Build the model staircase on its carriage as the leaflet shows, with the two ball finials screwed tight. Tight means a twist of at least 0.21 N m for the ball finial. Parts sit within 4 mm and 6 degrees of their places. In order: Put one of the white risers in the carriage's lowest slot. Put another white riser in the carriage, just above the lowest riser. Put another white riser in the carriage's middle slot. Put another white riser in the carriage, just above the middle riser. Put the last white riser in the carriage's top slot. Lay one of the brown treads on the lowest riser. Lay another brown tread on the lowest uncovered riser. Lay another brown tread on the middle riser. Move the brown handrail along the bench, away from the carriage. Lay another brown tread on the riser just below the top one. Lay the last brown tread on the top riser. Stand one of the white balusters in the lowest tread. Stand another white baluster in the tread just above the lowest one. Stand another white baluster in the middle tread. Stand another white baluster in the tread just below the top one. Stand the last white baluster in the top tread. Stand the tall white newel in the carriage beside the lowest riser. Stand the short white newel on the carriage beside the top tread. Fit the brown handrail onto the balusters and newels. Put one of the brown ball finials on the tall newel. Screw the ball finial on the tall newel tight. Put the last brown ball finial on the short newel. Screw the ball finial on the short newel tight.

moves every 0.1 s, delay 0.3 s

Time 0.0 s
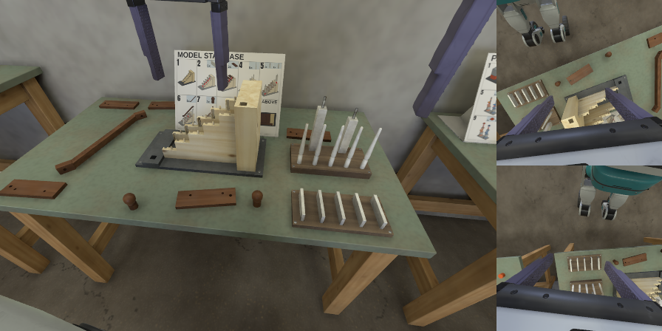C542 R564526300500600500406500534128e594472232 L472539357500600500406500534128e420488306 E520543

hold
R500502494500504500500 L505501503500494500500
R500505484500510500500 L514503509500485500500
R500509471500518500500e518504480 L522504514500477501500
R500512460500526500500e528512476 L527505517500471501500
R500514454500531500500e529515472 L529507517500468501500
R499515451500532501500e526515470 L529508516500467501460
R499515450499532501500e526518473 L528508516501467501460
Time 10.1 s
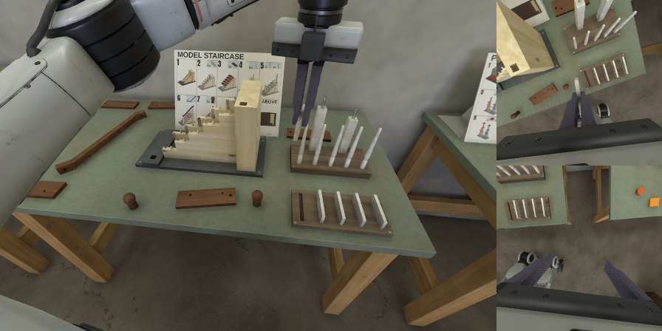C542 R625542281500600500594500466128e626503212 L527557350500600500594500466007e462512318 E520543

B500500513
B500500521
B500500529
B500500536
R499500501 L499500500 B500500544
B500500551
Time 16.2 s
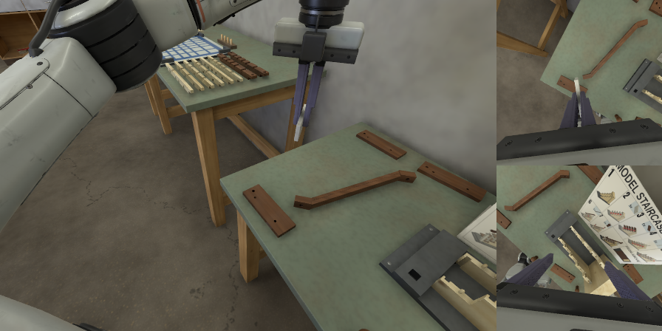C543 R625542280500600500594500466128e626503211 L528558350500600500594500466007e463512318 E520543

B502499423
B502500425
B503500429
B502500434
B502500440
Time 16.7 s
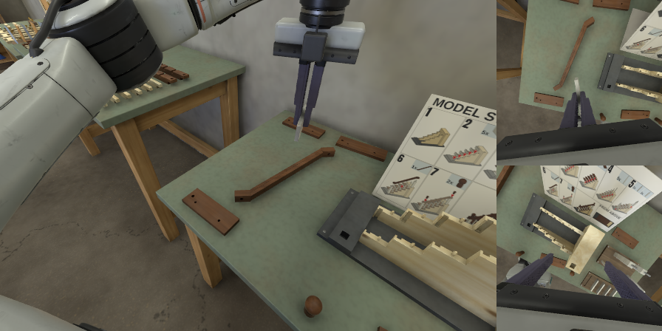C542 R625542280500600500594500465128e626504211 L528558350500600500594500466007e463512318 E520543

B502500447
R499499501 L499500500 B502500455
B501500464
L499500500 B500500473
B500500483
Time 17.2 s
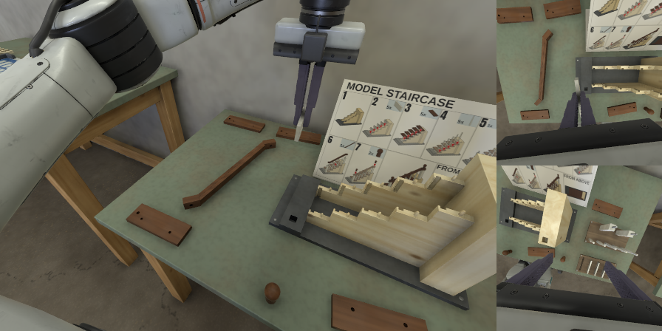C542 R625542280500600500594500465128e626504211 L528558350500600500594500466007e463512318 E520543

R499500501500499500500 L499500501 B500500492
hold
L499500501500499500500
hold
hold
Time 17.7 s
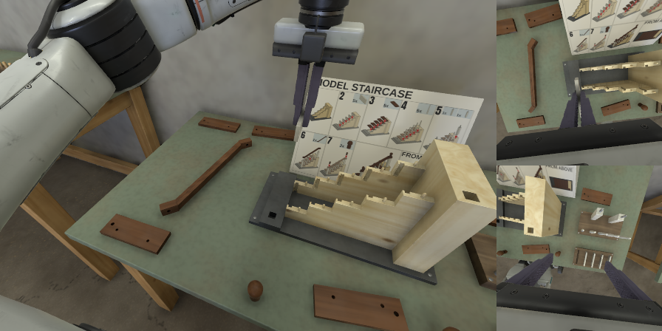C542 R625542281500600500594500466128e626503211 L527558350500600500594500465007e463512318 E520543

E499500
E486500
E460499
E431498
E415497
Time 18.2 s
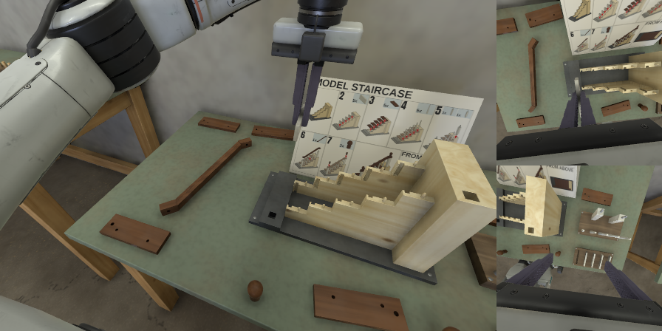C542 R625542281500600500594500466128e626503212 L527558350500600500594500467007e462512318 E520543

E420497
E445498
hold
hold
hold
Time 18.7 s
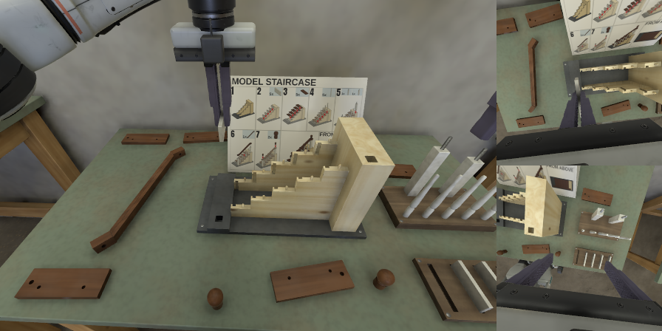C542 R599542322500600500600500502128e625504257 L483558352500600500600500502007e434512299 E499542

hold
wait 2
L501509500
L502520500
L503535501
L504546501500501500500
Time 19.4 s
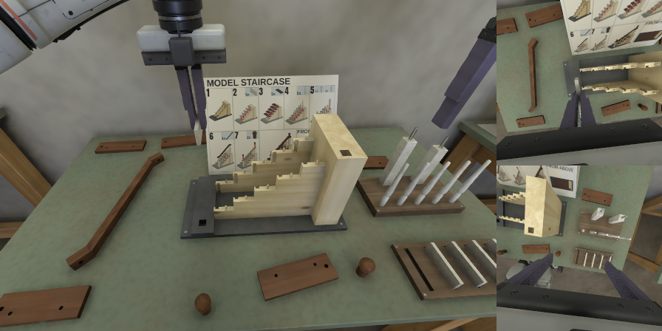C542 R593542328500600500600500508128e623504265 L475558350500600500600500508007e430512295 E495542

L505554501
L505556501
L505556500500501499500
L505552501
L504542501500501500500
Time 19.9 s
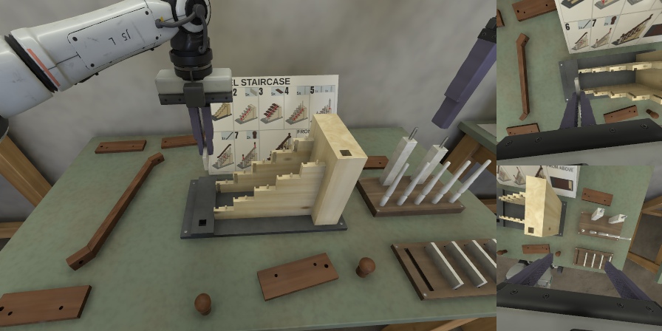C542 R593542328500600500600500508128e623504265 L477578351500600500600500508007e427523296 E495542

L503530500
L502521500
L501516500
L500509500
hold
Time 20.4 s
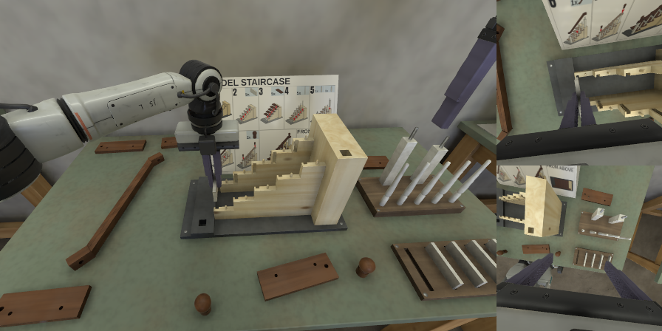C542 R593542328500600500600500508128e623504265 L479603351500600500600500506007e427535297 E495542

hold
hold
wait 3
L500503501501501500500
L500505501
L500505501
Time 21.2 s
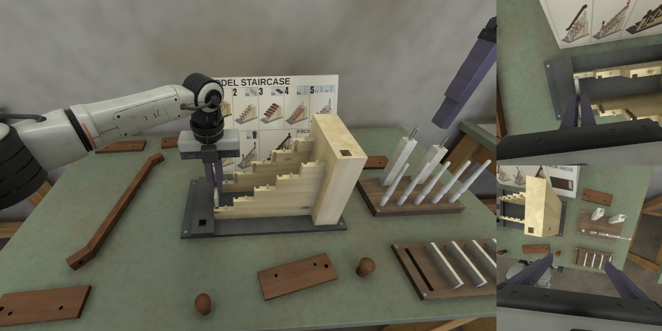C542 R593542328500600500600500508128e623504265 L480608351500600500600500506007e427538297 E495542

hold
L500501500
L499501500
hold
L499501499
L500501499
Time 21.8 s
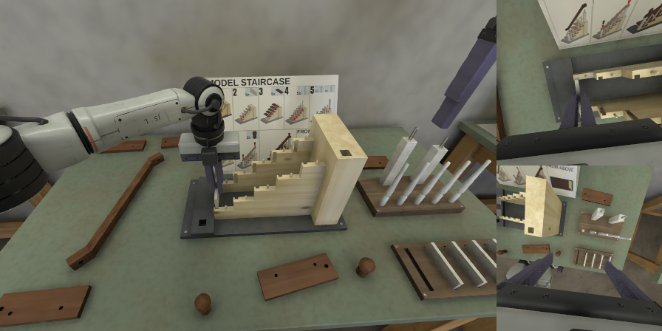C542 R593542328500600500600500508128e623504265 L480609351500600501600500505007e427538297 E495542

L501501499
L501501500
L500502501
hold
hold
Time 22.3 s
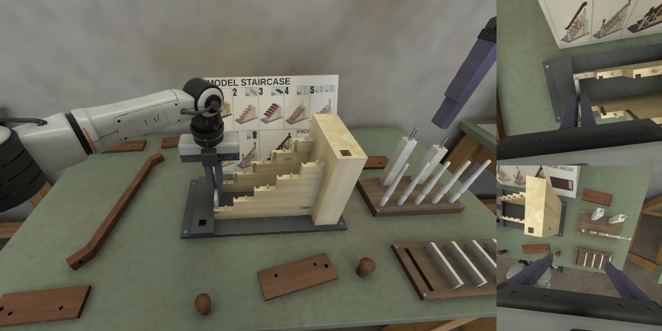C542 R593542328500600500600500508128e623504265 L479610351500600501600500505007e427539297 E495542

L500500500
hold
L500501500
L500504500
L500509500
L500512500
L500514500
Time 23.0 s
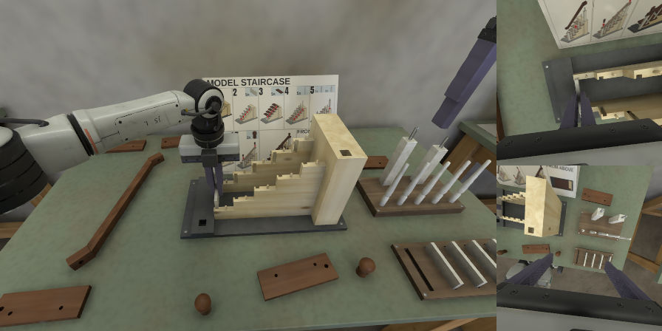C542 R593542328500600500600500508128e623504265 L479611351500600501600500505007e427539297 E495542

L500513500
L500510500
L500506500
L500503500500500500515
hold
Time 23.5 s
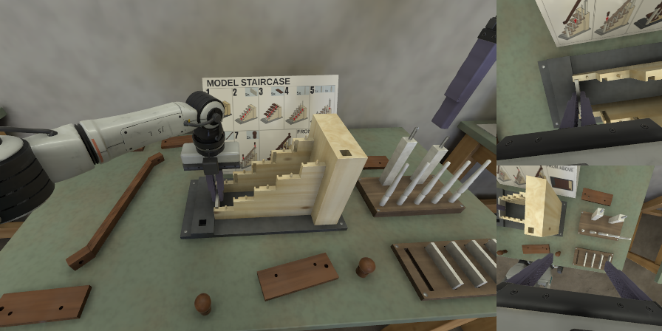C542 R593542328500600500600500508128e623504265 L479617351500600501600500505007e427542297 E495542

hold
hold
hold
hold
hold
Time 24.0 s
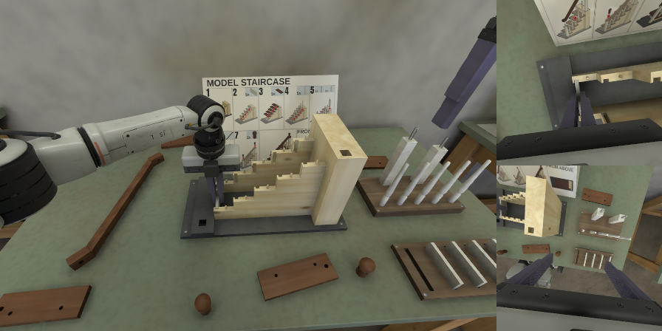C542 R593542328500600500600500508128e623504265 L479618351500600501600500505010e428543297 E495542

hold
R502510496 L500491500
R505522492 L499482500
R509538487 L495478497
R512550483500501500460 L489477493
R513557480500501500460 L476477485
R514559479500501500460 L463476478
